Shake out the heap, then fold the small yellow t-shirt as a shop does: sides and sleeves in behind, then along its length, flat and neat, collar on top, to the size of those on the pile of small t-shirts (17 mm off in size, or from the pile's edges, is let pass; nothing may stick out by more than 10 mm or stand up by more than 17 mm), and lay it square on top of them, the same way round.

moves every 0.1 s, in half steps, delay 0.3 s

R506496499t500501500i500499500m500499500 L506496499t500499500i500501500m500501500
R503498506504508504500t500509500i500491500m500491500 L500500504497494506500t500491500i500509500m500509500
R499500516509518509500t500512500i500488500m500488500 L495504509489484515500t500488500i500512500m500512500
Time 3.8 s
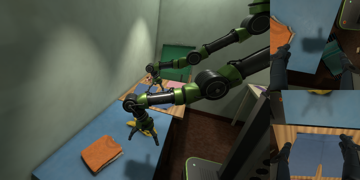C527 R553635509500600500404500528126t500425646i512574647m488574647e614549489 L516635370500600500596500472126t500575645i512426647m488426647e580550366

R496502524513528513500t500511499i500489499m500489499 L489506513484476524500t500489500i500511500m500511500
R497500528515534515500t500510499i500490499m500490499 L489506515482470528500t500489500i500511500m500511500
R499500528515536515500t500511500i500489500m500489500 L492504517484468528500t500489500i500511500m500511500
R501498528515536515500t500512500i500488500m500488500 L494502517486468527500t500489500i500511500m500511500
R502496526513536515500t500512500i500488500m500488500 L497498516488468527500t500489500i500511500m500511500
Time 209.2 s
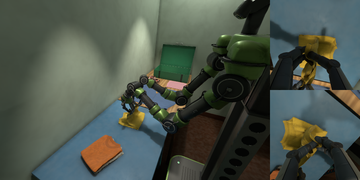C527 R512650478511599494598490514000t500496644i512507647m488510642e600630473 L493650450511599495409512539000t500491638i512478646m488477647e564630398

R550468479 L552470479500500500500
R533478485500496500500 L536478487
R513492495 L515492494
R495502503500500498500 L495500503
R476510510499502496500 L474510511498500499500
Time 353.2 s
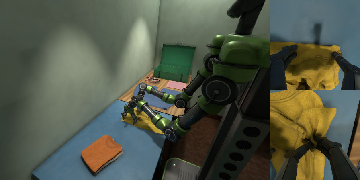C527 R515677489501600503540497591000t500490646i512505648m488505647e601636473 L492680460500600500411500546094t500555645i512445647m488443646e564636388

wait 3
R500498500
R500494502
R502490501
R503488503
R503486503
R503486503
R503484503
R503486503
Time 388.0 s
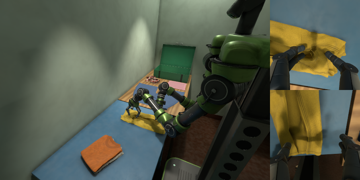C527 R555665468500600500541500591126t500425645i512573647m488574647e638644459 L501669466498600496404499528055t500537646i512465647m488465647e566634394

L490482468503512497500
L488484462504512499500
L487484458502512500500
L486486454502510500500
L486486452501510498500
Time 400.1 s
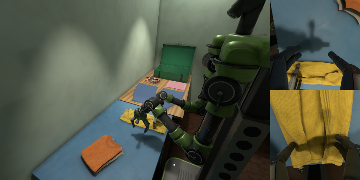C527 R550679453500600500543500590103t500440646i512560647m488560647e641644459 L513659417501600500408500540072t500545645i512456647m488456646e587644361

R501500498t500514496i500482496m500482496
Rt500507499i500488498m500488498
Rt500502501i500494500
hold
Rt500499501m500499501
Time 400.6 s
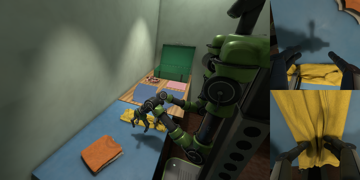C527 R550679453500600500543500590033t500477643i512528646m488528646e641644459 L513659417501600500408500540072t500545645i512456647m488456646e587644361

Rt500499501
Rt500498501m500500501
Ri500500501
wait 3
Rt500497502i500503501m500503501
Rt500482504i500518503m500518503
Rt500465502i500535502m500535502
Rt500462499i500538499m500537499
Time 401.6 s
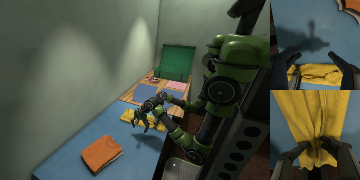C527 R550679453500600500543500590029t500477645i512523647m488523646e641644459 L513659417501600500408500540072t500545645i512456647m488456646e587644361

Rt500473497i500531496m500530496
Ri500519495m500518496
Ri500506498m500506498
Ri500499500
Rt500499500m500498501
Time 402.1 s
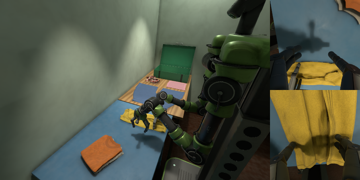C527 R550679453500600500543500590106t500438647i512561648m488561648e641644459 L513659417501600500408500540072t500545645i512456647m488456646e587644361

hold
R500498498
hold
hold
R501500498
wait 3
R502498500498498500500
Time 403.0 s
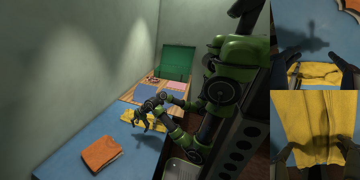C527 R549679452500600500543500590116t500433646i512566646m488566647e640644459 L513659417501600500408500540072t500545645i512456647m488456646e587644361

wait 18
R500500500
R498502500502502500500
hold
R496502501
R494500501
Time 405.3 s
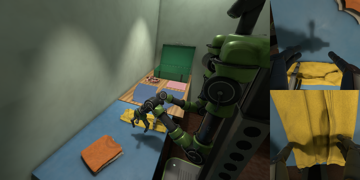C527 R549679452500600499543501590116t500433646i512566646m488566647e640644459 L513659417501600500408500540072t500545645i512456647m488456646e587644361

R492500502
R490498502
R490498502
R490498502
R491500504
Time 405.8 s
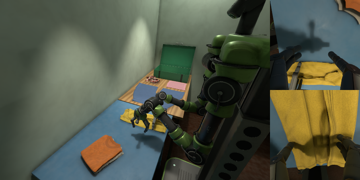C527 R548679453500600500543500590116t500433646i512566646m488566647e639644459 L513659417501600500408500540072t500545645i512456647m488456646e587644361

R491500504
R491498504
R494488501
R498476500
R500468500
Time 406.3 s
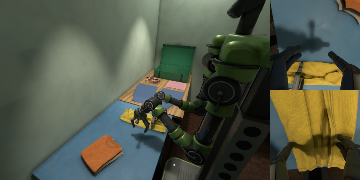C527 R546679454500600500543500590116t500433646i512566646m488566647e637644460 L513659417501600500408500540072t500545645i512456647m488456646e587644361

R502466500 L502498500
R502468500
R502470500
R502478500
hold
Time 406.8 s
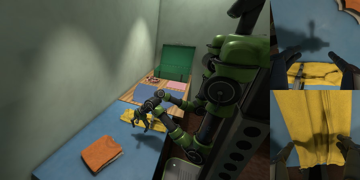C527 R545675454500600500543500590116t500433646i512566646m488566647e634644460 L513659417501600500408500540072t500545645i512456647m488456646e587644361

hold
hold
R507494502500506500500t500504500i500495500m500496500 L513498501t500496500i500504500m500504500
R512490505500512500500t500512500i500488500m500489500 L523500502t500488500i500512500m500512500
R518486506500516500500i500488500m500489500 L533500502t500488500i500512500m500512500
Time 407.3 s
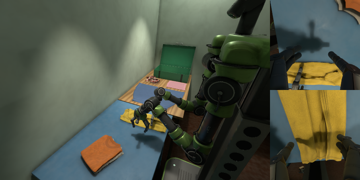C527 R545671454500600500544500590116t500433646i512566646m488566647e633644460 L513659417501600500408500540072t500545645i512456647m488456646e587644361

R520486507500516500500t500511500i500488500m500489500 L536500503t500488500i500512500m500512500
R520488507500516500500t500511500i500488500m500489500 L534498504500500502500t500488500i500512500m500512500
R520490507500516500500t500511500i500488500m500489500 L534500506t500492500i500508500m500508500
R520490507500516500500t500511500i500488500m500489500 L534500506t500493498i500506499m500506499
R522492507500516500500t500511500i500488500m500489500 L537500507t500497500i500503500m500503500
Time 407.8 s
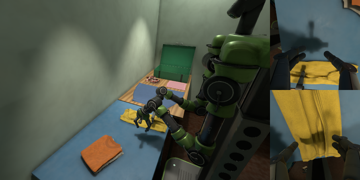C527 R548669455500600500552500586089t500446646i512552646m488553647e636644460 L518659418500600500408500540045t500531646i512469647m488469647e590644359

R523494509500518500500t500511500i500488500m500488500 L539500507t500494499i500505499m500504499
R523496509500518502500t500512500i500488500m500488500 L539500509t500485495i500512497m500512497
R523496509500520502500t500512500i500488500m500488500 L539502509t500498500i500502500m500502500
R525498508500522502500t500512500i500489500m500487500 L540502511500502502500t500492497i500508498m500508498
R527500508500524500500t500505499i500497500m500496499 L542504512t500508503i500495502m500496502
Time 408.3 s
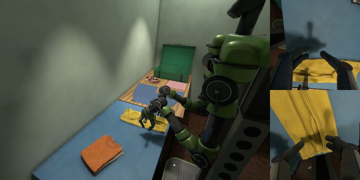C527 R552667457500600500562500578054t500464646i512534647m488536647e641644459 L526660419500600500408500540026t500521644i512479646m488478646e593643355

R529500507499524502500t500514495i500490497m500489497 L545504513
R529498509499524502500t500504499i500498499m500497499 L547504513500502502500
R531498509499524502500t500512497i500491498m500490498 L547506515502502501500t500503501
R531498509499524502500t500496502i500502501m500501501 L548506517502502501500
R531500509500524502500t500504500i500496500m500496500 L548508517502502501500
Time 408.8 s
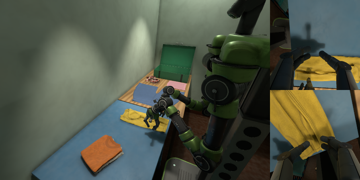C527 R557667459499600499575501566023t500481643i512520645m488521645e649643458 L535661422499600500409499541023t500521645i512480646m488480646e595643350

R529500507500524502500t500494503i500504502m500504502 L546508517500502502500
R529500507500524502500t500496501m500503501 L544508518500502502500
R529500507499524502500t500495501 L541510516500502502500
R527500508499524502500 L541510514
R524498504499524502500 L536510513500502502500
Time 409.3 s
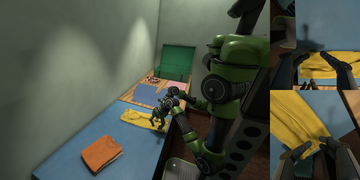C527 R564667461497600499586503551020t500481645i512519646m488519646e659640455 L545662426497600502409496542026t500522645i512479647m488479647e595642346

R521498503499522502500 L532510513502502501500
R521500501498520500500 L528512512
R519502501498518500500 L527512510502500501500
R517506502500518500500 L525512510
R517508502500518500500 L523514511
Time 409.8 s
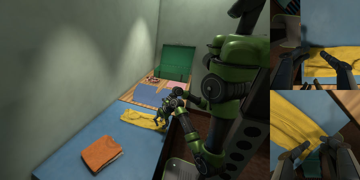C527 R569667462495600498594505535026t500478645i512521647m488521647e668638453 L553664429495600502410495544026t500522645i512479647m488479647e593642343

R517510502499518502500 L521516509
R515512502499516502500 L519516510
R515514500499516502500 L518516508500500502500
R512516499498516500500 L517518508
R512518499498518500500 L514520507
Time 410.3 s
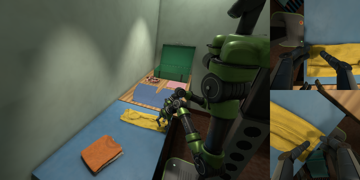C527 R573668463494600498597506522026t500478645i512521647m488521647e674635453 L558668431494600503410494543026t500522645i512479647m488479647e592642342

R510516499500516500500 L512518507
R508512500500510502500 L509512504
R504504499
hold
hold
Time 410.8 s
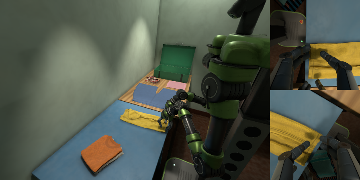C527 R575672463493600498599507509026t500478645i512521647m488521647e680632453 L561672433494600503410493543026t500522645i512479647m488479647e590642342

hold
L500500500
hold
hold
L498502500
hold
L500500500
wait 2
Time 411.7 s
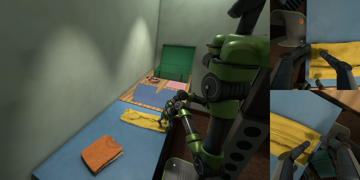C527 R575672463493600498599508508026t500478645i512521647m488521647e681631453 L562672433494600503410493543026t500522645i512479647m488479647e590642342

R504506501501502498500 L504506501
R507512502 L506510500
R509516504501502496500 L506514500500500498500
R507516504501500496500 L506514499
R507516502501500496500 L506514499
R504516501503500497500 L504514499500500498500
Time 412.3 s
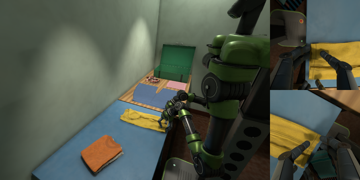C527 R576673463494600498599507508026t500478645i512521647m488521647e681631454 L562673433494600503410493543026t500522645i512479647m488479647e590642341

R502514500 L502512500
R500512500 L502512500
R500510500 L502510500
R500510500 L502510500
R502510500 L500510500
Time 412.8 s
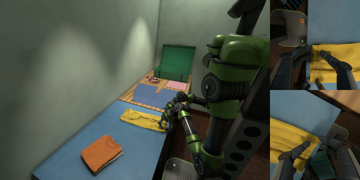C527 R577677464496600500600504508026t500478645i512521647m488521647e682631454 L563677433495600503410494543026t500522645i512479647m488479647e590642341

R501508498 L500508498
L500506498
hold
R500500500
hold
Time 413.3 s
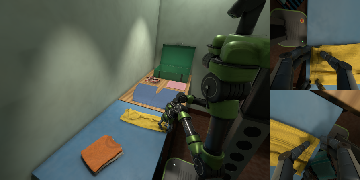C527 R577679464496600500600504508026t500478645i512521647m488521647e682631454 L563679433495600503410494543026t500522645i512479647m488479647e590642340

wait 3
R500500500
R500504500 L500502500
R500506500 L500506500
R500506500 L500508500
R500506500 L500508500
R501506498 L500506500
R501506498
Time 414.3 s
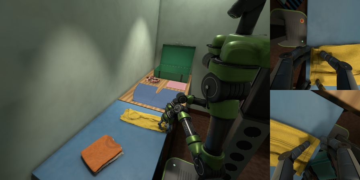C527 R577680464496600500600504508026t500478645i512521647m488521647e682631454 L563679433495600503410494543026t500522645i512479647m488479647e590642340

R502506500
hold
hold
R502504500500500498500t500503501i500495500m500496500 L500504500t500496500i500505500m500504500
R498504499t500504501m500495500 L498504500m500505500
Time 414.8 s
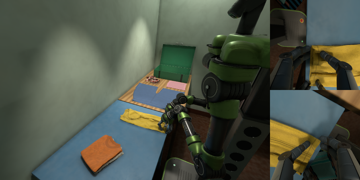C527 R577680464495600500600505508025t500479645i512521647m488521647e682631454 L563680433495600503410494543026t500522645i512479647m488479647e590642340

R496504499t500504500i500494500m500495500 L496504501t500496500i500505500m500505500
R494506500t500506500i500494500m500495500 L494504501t500496500i500505500m500505500
R496506499t500505500i500494500m500495500 L492504502t500496500i500505500m500505500
R493504498t500505500i500494500m500495500 L492504502t500496500i500505500m500505500
R493506498t500505500i500494500m500495500 L493504504t500496501i500505500m500506500
R494506500t500505500i500494500m500495500 L493504504t500496501i500506500m500506500
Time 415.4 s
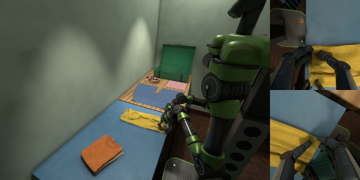C527 R576680464495600500600505507016t500483645i512515647m488516647e681631454 L562680434495600503410494543017t500518645i512484647m488484647e590642340

R494504500t500504500i500494499m500494499 L492504502t500496501i500506500m500506500
Rt500499500i500493499m500494499 L494504501t500496500i500506499m500507499
Ri500493499m500494500 Lt500495500i500507499m500507499
Ri500493499 Lt500500501i500507499m500507499
Rm500494500 Lt500501500i500507499m500507499
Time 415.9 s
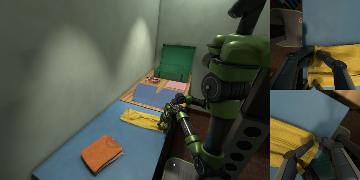C527 R574680463496600500600504508002t500489645i512508647m488509647e679633455 L561680435495600503410494543004t500511645i512491647m488491647e591642341

Rt500504499i500494497m500496498 Lt500493497i500507497m500507497
Rt500515494i500486493m500488494 L500504500t500482491i500514492m500514492
Rt500524487i500479488m500481489 Lt500473485i500521488m500521488
Rt500527484i500476486m500478487 Lt500472483i500522487m500523487
Lt500473484
Rt500526485m500479488
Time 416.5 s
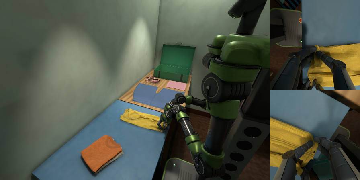C527 R574680463496600500600504508000t500488645i512504648m488504647e679633455 L560680435495600503410494543000t500510645i512496647m488496647e591642342

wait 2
R500500500 L500498498
R500494500 L498492499498498499500
R500488500498500500500 L498488499
R500484500 L498482500497500497500
R500480500 L498480500
R498480500498500500500 L498478500500500498500
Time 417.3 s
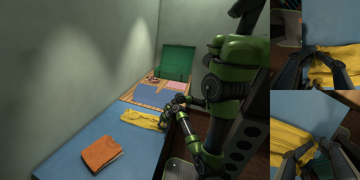C527 R574680463496600500600504508000t500488644i512504647m488504646e679633455 L560680434495600502410495543000t500508644i512496647m488497647e591642342

R496478501498500499500 L496478501500498498500
R497476503 L496476501499500496500
R495474503497500497500 L494474501497500497500
R494472501 L492474502497500497500
R492470502495500497500 L492472502
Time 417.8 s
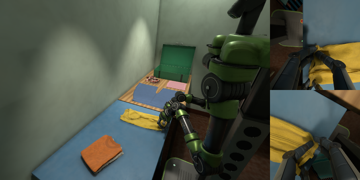C527 R574676464496600498600504508000t500488644i512504647m488504646e678633454 L560676435497600501410497543000t500508644i512496647m488497647e591642344

R492470502 L492472502499500496500
R494480501 L494478501
hold
hold
hold
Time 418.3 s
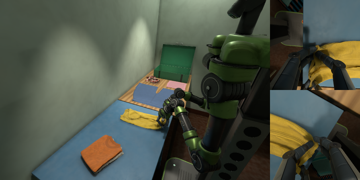C527 R572670464498600495600503507000t500488644i512504647m488504646e673635453 L558670435500600500410500543000t500508644i512496647m488497647e591643348

hold
hold
hold
R500500498
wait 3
R491480504 L492482502
R481464507500502498500 L483464506
R472450511 L474452511
R470452512500502498500 L470452512
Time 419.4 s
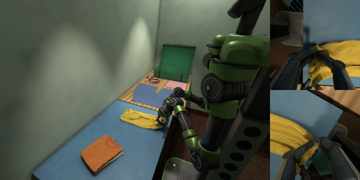C527 R572669464498600495600502507000t500488644i512504647m488504646e672636453 L558668435500600500410501543000t500508644i512496647m488497647e591643349

R468452512500502498500 L468454510
R468456512 L468456512500500498500
R468458512500502498500 L468458512
R468462512 L468462512
R466464513501502498500 L466464513
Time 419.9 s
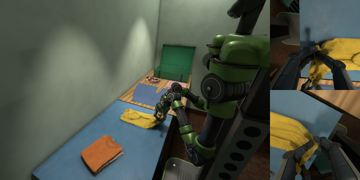C527 R565659467499600495600501506000t500488644i512504647m488504646e661640455 L552659438501600500410501543000t500508644i512496647m488497647e589644357

R464466513501502498500 L464466513498500500500
R462468514 L462468514
R461468516500502498500 L460470514500498500500
R459470517 L459472517500498498500
R459474517500504500500 L459474517
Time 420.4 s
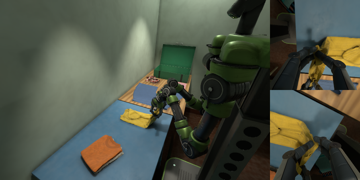C527 R558651470501600495600500505000t500488644i512504647m488504646e646643457 L544651441502600499410502543000t500508644i512496647m488497647e586643367

R456478515 L459478517
R459484517500504498500 L458482515
R457486517 L459488517500500500500
R457490517501502498500 L457490517500500498500
R455492518501502498500 L455494518
